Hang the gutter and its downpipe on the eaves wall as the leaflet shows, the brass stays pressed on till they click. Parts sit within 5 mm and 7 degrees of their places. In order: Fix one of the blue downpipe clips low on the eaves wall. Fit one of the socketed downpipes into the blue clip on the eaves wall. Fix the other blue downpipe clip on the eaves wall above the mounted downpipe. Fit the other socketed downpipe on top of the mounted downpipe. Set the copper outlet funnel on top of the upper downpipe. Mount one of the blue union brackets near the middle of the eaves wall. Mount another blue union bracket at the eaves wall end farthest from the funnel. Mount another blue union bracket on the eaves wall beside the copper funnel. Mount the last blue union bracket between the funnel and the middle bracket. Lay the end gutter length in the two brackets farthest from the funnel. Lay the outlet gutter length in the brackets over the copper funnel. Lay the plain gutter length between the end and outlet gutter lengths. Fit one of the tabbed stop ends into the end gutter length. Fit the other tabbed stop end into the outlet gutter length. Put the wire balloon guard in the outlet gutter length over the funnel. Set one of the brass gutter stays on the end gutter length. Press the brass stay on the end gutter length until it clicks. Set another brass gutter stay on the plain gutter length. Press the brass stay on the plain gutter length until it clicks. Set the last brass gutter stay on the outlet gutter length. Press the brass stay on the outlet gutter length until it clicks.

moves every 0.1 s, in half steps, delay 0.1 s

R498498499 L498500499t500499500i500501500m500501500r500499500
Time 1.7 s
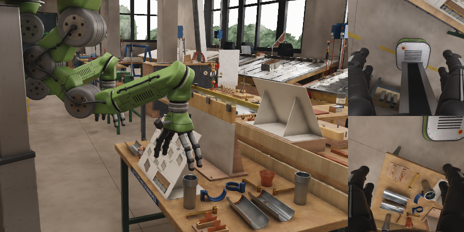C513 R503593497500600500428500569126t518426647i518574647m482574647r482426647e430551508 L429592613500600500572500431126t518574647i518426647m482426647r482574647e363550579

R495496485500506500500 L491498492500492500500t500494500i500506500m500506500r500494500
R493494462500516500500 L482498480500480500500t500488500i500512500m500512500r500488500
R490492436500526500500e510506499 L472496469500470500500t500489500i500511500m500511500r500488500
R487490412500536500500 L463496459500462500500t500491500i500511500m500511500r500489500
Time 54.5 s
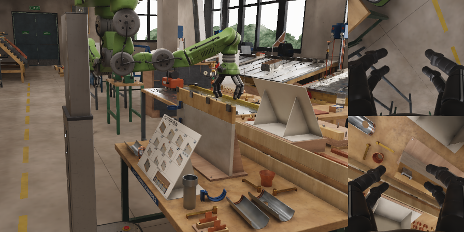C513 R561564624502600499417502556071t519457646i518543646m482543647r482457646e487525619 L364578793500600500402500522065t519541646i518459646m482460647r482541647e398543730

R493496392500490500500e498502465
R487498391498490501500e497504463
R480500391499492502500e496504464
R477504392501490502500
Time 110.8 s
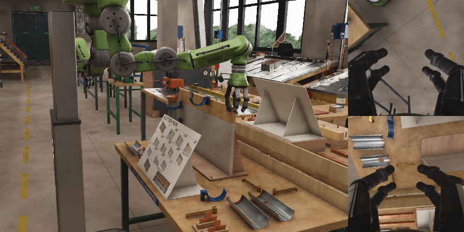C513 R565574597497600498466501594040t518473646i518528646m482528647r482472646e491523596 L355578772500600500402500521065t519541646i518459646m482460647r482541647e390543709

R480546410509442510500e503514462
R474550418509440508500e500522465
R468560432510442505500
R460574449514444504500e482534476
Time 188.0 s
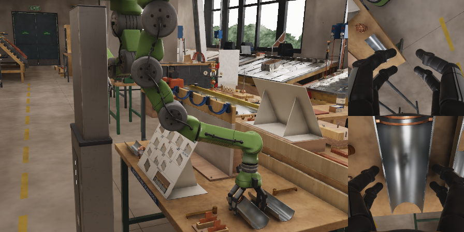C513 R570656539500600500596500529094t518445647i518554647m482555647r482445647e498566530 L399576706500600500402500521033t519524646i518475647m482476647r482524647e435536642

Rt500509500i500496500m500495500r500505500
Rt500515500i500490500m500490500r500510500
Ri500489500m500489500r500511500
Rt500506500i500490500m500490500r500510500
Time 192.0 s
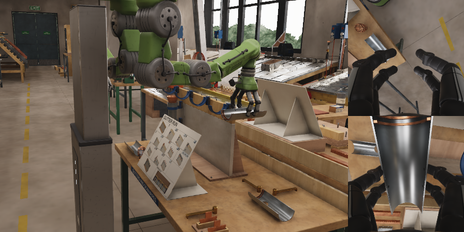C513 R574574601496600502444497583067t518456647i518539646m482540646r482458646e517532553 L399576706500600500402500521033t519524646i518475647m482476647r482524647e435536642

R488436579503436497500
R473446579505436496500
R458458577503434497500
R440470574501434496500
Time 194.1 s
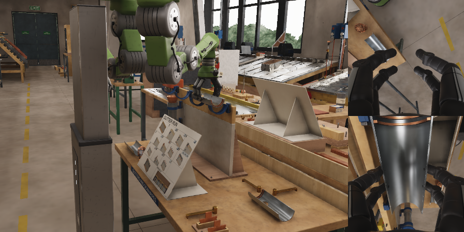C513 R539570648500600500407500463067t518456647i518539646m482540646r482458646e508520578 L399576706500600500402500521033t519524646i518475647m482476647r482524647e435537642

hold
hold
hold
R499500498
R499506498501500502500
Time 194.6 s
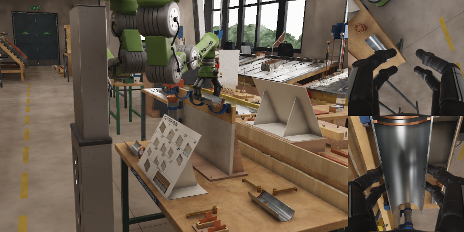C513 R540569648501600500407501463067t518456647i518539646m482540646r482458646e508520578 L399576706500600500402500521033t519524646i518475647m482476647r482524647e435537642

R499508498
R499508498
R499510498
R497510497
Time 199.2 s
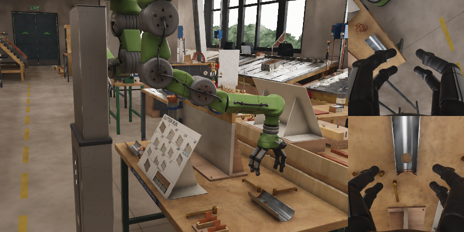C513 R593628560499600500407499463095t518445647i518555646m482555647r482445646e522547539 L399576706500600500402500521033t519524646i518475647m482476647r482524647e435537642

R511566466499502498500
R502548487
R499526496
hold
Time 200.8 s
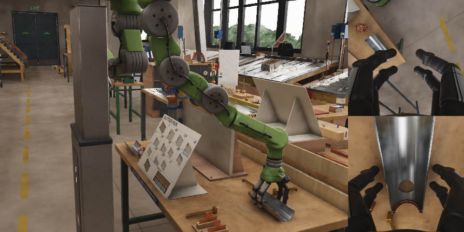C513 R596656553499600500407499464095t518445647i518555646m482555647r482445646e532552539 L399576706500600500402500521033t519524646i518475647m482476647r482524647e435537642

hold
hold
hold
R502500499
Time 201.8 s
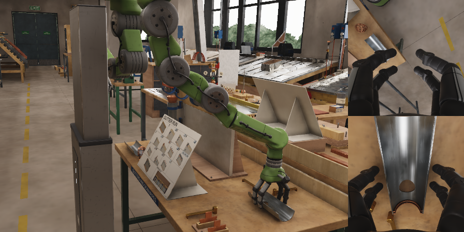C513 R596656553499600500407499464095t518445647i518555646m482555647r482445646e533552539 L399576706500600500402500521033t519524646i518475647m482476647r482524647e435537642

Rt500512500i500487500m500488500r500512500
Rt500509500i500489500m500489500r500511500
Rt500505500i500494500m500495500r500505500
Rt500499500i500499500m500499500r500501500
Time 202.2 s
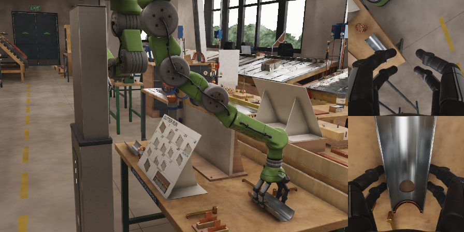C513 R596656553499600500407499464072t518456647i518544646m482544647r482456646e533552539 L399576706500600500402500521033t519524646i518475647m482476647r482524647e435537642

Rt500508500i500477497m500477497r500523497
Rt500526495i500455486m500455486r500545486
R499496498t500538489i500444475m500444475r500558475
R499480498t500532492i500452482m500452482r500551481
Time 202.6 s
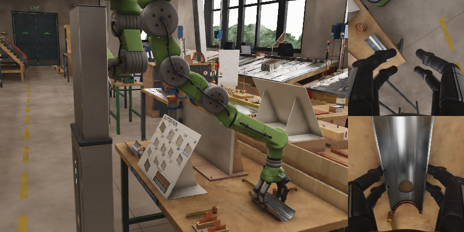C513 R596656553499600500407499464066t519458647i518539646m482539646r482458646e533552539 L399576706500600500402500521033t519524646i518475647m482476647r482524647e435537642

R498466499t500523496i500461489m500461489r500542488
R498460499t500515498i500470493m500471493r500532493
R498462499t500507500i500481497m500481497r500522497
R499476498t500503500i500487498m500487498r500516498e496488499
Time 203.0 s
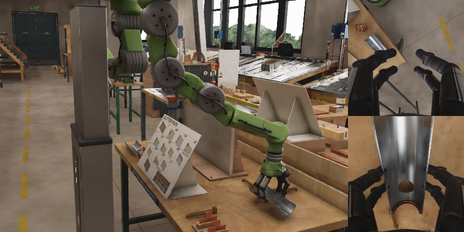C513 R596649553500600500407500464066t519458646i518539646m482540646r482458646e529552538 L399576706500600500402500521033t519524646i518475647m482476647r482524647e435537642

Rt500502500i500490499m500490499r500514499
Rt500507499i500485498m500485498r500520497
Rt500514499i500476496m500476496r500529495
R498494501t500518498i500471494m500471494r500534493
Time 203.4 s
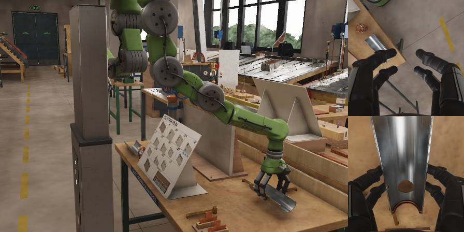C513 R596647553500600500407499464068t519456646i518540646m482540646r482457646e529550538 L399576706500600500402500521033t519524646i518475647m482476647r482524647e435536642

R498474507t500516498i500473494m500473494r500532493
R496452516t500512499i500476496m500476496r500528495
R497430532t500510499i500479497m500480497r500524496
R495418547502498499500t500508500i500482498m500482498r500522497
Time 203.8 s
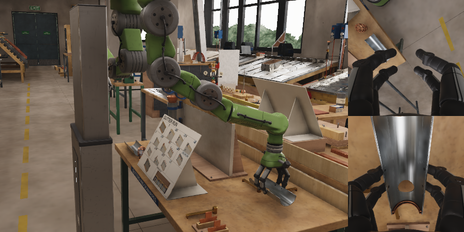C513 R596640556500600500407500464067t519457647i518539646m482540646r482458646e527549539 L399576706500600500402500521033t519524646i518475647m482476647r482524647e435536642

R496410556t500506500i500484498m500484498r500520497
R494410558
R496408557t500509499i500481497m500481497r500522496
R496408556t500511499i500478496m500478496r500525496
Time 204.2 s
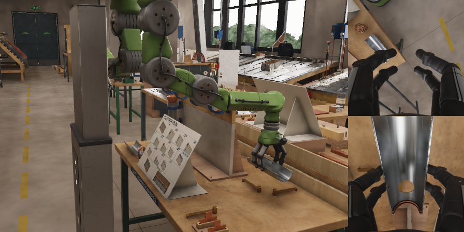C513 R595621568501600500407501463068t519456647i518540646m482540647r482458646e523545542 L399576706500600500402500521033t519524646i518475647m482476647r482524647e435536642

R496408556t500512499i500477496r500526495
R496410556t500511499i500478496
R496408557t500510499i500480496m500480496r500524496
R494408558t500509500i500481497m500481497r500522497
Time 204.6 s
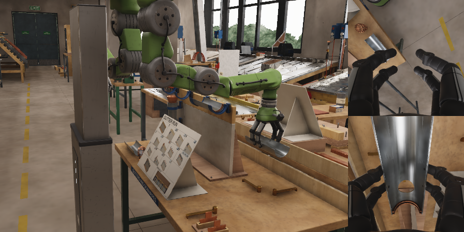C513 R594601581500600500407501463067t519457647i518540646m482540647r482458646e524538546 L399576706500600500402500521033t519524646i518475647m482476647r482524647e435536642

R494410556t500508499i500482497m500482497r500521497
R496408556500498500500
R495408554t500509499i500481497m500481497r500523496
R495410554
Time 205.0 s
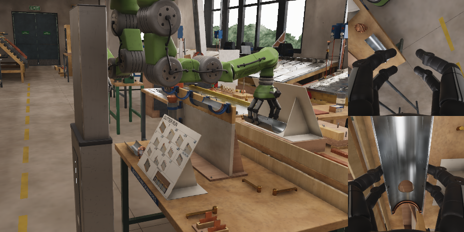C513 R593581594501600500407501462067t519457647i518540646m482540646r482458646e527529553 L399576706500600500402500521033t519524646i518475647m482476647r482524647e435536642

R495408554
R495408554i500482497m500482497r500522497
R495412554e520450538
R494416550
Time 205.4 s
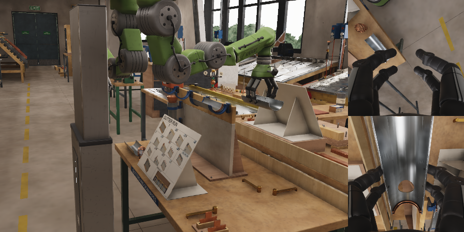C513 R593561606500600500407500462067t519457647i518540646m482540646r482458646e531516561 L399576706500600500402500521033t519524646i518475647m482476647r482524647e435536642

R497432538
R497452526
R497474511
hold
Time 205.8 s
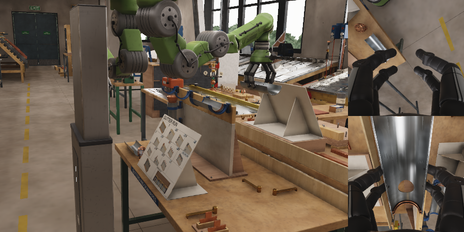C513 R592549615500600500407500462067t519457647i518540646m482540646r482458646e534507567 L399576706500600500402500521033t519524646i518475647m482476647r482524647e435537642

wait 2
Rt500508500i500483498m500483498r500521497
hold
R497498497
Rt500509499i500481497m500481497r500523496
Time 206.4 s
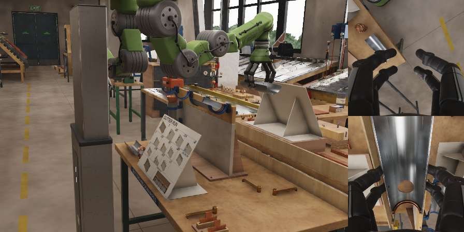C513 R592548615500600500407500462067t519457647i518540647m482540647r482458646e534506568 L399576706500600500402500521033t519524646i518475647m482476647r482524647e435536642

R498498494t500510499i500479496m500479496r500524496
hold
R499498496
Rt500509499i500481497m500481497r500522496
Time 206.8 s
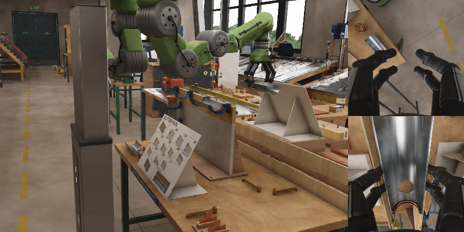C513 R592548615500600500407500462067t519457647i518540646m482540647r482458646e534506567 L399576706500600500402500521033t519524646i518475647m482476647r482524647e435536642

B499503500
Rt500508499i500482497m500482497r500521497 B498508500
B496515500
Rm500483497 B494521500
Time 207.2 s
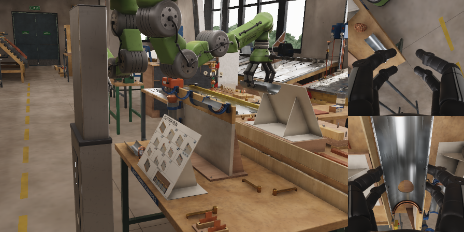C513 R592549615500600500407500462067t519457647i518540646m482540647r482458646e533506569 L399576707499600500402500521033t519524646i518475647m482476647r482524647e434537643

B492526499
Rt500508500 B491531499
B490536500
B489541500
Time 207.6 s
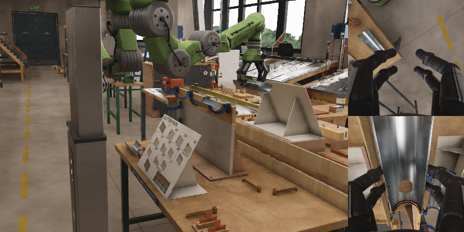C513 R584548624500600500407500462067t519457646i518540646m482540646r482458646e526506577 L391576716500600500402500521033t519524646i518475647m482476647r482524647e427537652

Rt500509499i500481497m500481497r500523496 B487545499
Rt500510499i500480496m500480497r500524496 B486549499
Rt500511499i500479496m500479497 B485552500
Rt500510499i500480496m500480496 B485554500
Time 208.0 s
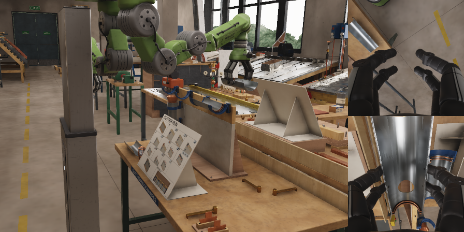C513 R572549640500600500407500462067t519457647i518540646m482540646r482458646e513506593 L379576732499600500402500521033t519524646i518475647m482476647r482524647e415537668

Ri500481497m500481497r500523497 B484557499
Rt500509499i500482497m500482497r500522497 B484559499
B483559499
B483559499
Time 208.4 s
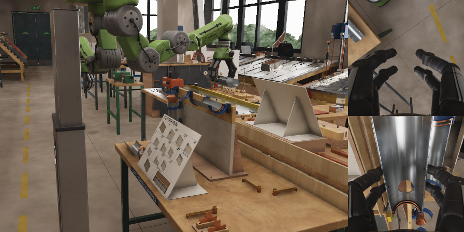C513 R556548660500600500407500463067t519457647i518540646m482540646r482458646e497506613 L363576753500600500402500522033t519524646i518475647m482476647r482524647e399537689

Rt500508500m500483498r500521497 B483559499
B484559500
B484557500
Rt500510499i500481497m500481497r500523496 B485555499
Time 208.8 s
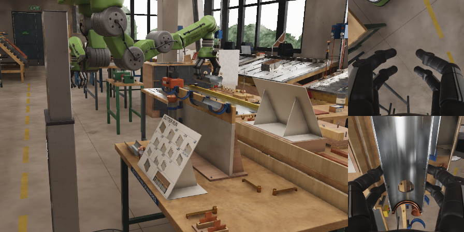C513 R539548681500600500407500463067t518457647i518540646m482540647r482458646e480506635 L346576774500600500402500522033t519524646i518475647m482476647r482524647e382536710

Rt500511499i500479496m500479496r500525496 B485552499
B486549499
B487545500
Rt500510499i500480497m500480497r500523496 B489541500
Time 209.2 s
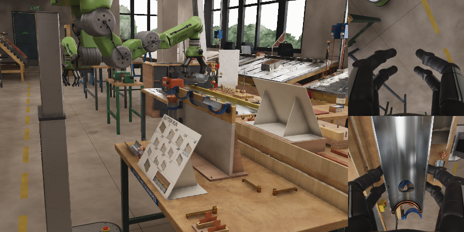C513 R524548700500600500407500463067t518457647i518540646m482540646r482458646e466506653 L332576793500600499402500522033t519524646i518475647m482476647r482524647e368536729

B490536500
Rt500509499i500481497m500482497r500522497 B491531499
B492526499
Ri500482497 B494521500
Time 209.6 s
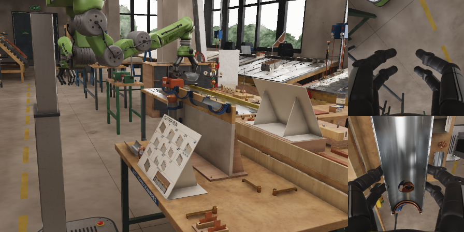C513 R514548713500600500407500463067t518457647i518540646m482540646r482458646e455506666 L321576807500600499402500522033t519524646i518475647m482476647r482524647e357536742

B496515500
B498509500
Rt500508500
hold
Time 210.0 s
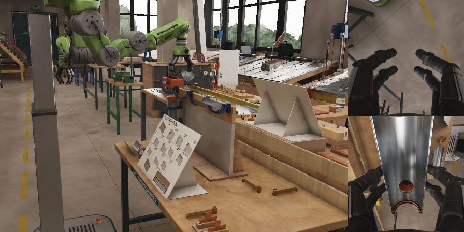C513 R509548719500600500407500463067t518457647i518540646m482540646r482458646e451506672 L317576813500600499402500522033t519524646i518475647m482476647r482524647e353536748

hold
Rt500510499i500481497m500481497r500524496
Rt500512499i500479496m500479497r500526496
Ri500478496m500478496r500526495
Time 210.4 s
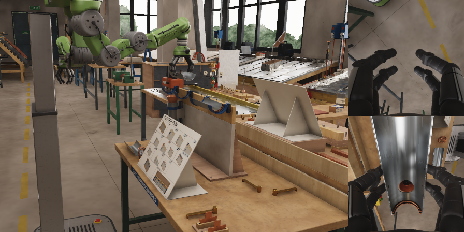C513 R510549718500600500407500463067t518457647i518540646m482540646r482458646e451506672 L318576812500600500402500522033t519524646i518475647m482476647r482524647e353536748

Rt500511499m500479496
Rt500510499i500480496m500480497r500524496
hold
Rt500509499i500481497m500481497r500522497
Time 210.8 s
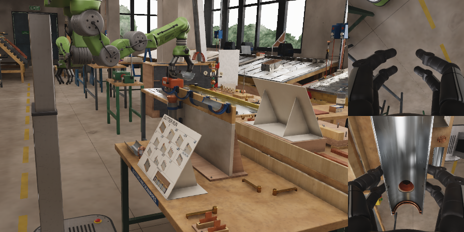C513 R509548719500600500407500463067t518457647i518540646m482540646r482458646e451506672 L317576813500600499402500522033t519524646i518475647m482476647r482524647e353536748

R498500501
R489508518t500508499i500482497m500482497
R480516537
R475526555
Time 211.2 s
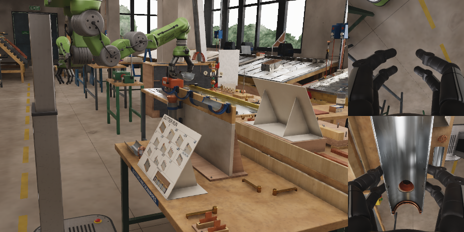C513 R509549721500600500407500463067t518457647i518540646m482540646r482458646e450507673 L317576812500600500402500522033t519524646i518475647m482476647r482524647e353536748

R472534567
R475534564501498498500
R478534552
R484542530
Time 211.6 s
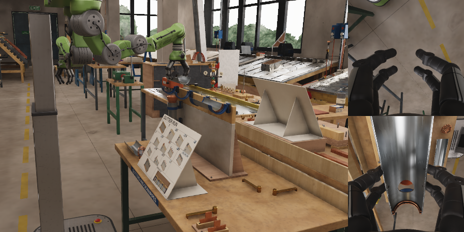C513 R503557735501600500407501463067t518457646i518540646m482540646r482458646e450511681 L317576813500600500402500522033t519524646i518475647m482476647r482524647e353537748

R491548513
R496548501
R499536498
R499520496
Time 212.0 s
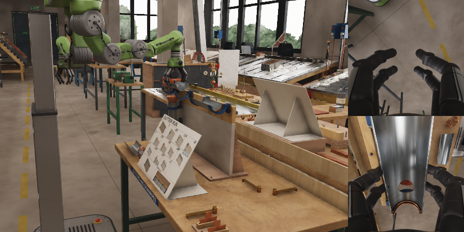C513 R502567740501600500407501462067t518457646i518540646m482540646r482458646e449517684 L317576812500600500402500522033t519524646i518475647m482476647r482524647e353536748

hold
hold
hold
hold
R497498497
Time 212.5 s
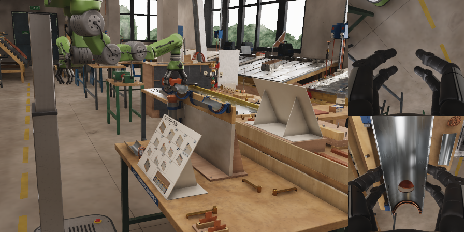C513 R502570740501600500407501462067t518457646i518540646m482540646r482458646e449519683 L317576812500600500402500522033t519524646i518475647m482476647r482524647e353536748

R498502499
R498506499
R498508499501500502500
R497510497
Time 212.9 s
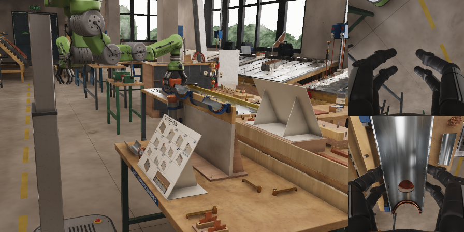C513 R501571740501600500407501462067t518457646i518540646m482540646r482458646e448519684 L317576812500600500402500522033t519524646i518475647m482476647r482524647e353536748

R497510497
R497510497
R499508496
R499508496
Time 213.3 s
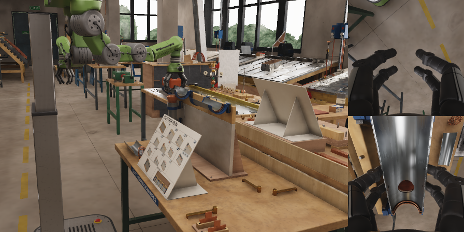C513 R501573740500600500407500462067t518457646i518540646m482540646r482458646e449520684 L317576812500600500402500522033t519524646i518475647m482476647r482524647e353536748

R499508496
R499508498
R499506498
hold
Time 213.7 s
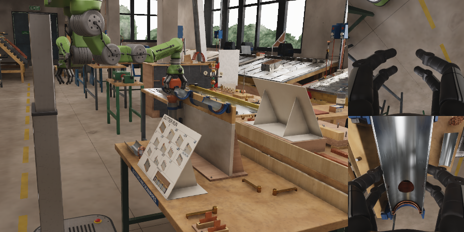C513 R501576740500600500407500462067t518457646i518540646m482540646r482458646e449522683 L317576812500600500402500522033t519524646i518475647m482476647r482524647e353536748

hold
Ri500484497m500484498r500520497
R499500496t500504500i500492499m500492499r500510499
R499502496t500499500i500500501m500500501r500500501
Ri500501500m500501500r500499500
R497498497t500498500i500501500m500501500r500498500
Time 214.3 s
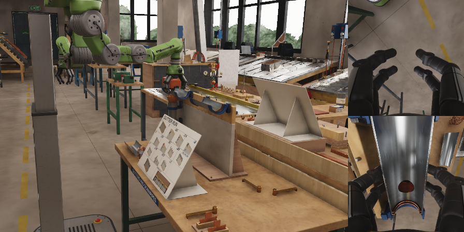C513 R501576740500600501407501462070t518456646i518541647m482542647r482457647e448522683 L317576812500600500402500522033t519524646i518475647m482476647r482524647e353536748

Rt500498500i500502500m500502500r500498500
R499492498t500496500i500503500m500503500r500497500
R499472496t500492500i500510500m500510500r500492500
R497452497t500491500i500512500m500512500r500490500
